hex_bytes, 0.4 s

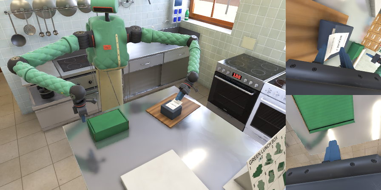R -363 791 864, 0 100 0, 49 0 -87, 0. L 278 830 1145, -54 69 -48, -51 -72 -47, 35. Base. Camera 938, 1 57 82, 100 -1 0

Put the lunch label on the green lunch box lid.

800800800800800800FFF8037FF801800800800FF8800800800
